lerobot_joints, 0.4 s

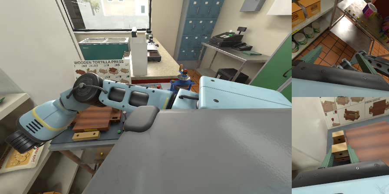R joints 116 3 -128 59 -121 90 126, 675 -220 904, 41 -76 -51, -88 -47 0, 41. L joints 37 76 -97 132 -56 -30 -78, 188 209 716, 47 -57 -67, -63 -75 20, 110. Torso joints 428. Base. Head -66 40. Camera 136 -78 1347, 31 -70 -64, -92 -40 0
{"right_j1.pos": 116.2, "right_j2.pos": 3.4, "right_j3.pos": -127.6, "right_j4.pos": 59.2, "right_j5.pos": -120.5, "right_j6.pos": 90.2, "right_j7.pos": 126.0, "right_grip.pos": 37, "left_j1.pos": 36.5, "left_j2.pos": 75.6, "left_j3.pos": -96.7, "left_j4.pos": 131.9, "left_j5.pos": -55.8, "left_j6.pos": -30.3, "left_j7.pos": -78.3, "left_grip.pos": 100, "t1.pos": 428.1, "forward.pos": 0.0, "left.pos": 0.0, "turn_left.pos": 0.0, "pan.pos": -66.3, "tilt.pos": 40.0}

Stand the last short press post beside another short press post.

{"right_j1.pos": 115.1, "right_j2.pos": 3.1, "right_j3.pos": -127.7, "right_j4.pos": 58.0, "right_j5.pos": -120.8, "right_j6.pos": 89.4, "right_j7.pos": 126.1, "right_grip.pos": 28, "left_j1.pos": 36.6, "left_j2.pos": 75.6, "left_j3.pos": -96.7, "left_j4.pos": 131.9, "left_j5.pos": -55.7, "left_j6.pos": -30.2, "left_j7.pos": -78.4, "left_grip.pos": 100, "t1.pos": 428.1, "forward.pos": 0.0, "left.pos": -0.1, "turn_left.pos": 0.0, "pan.pos": -66.3, "tilt.pos": 40.0}
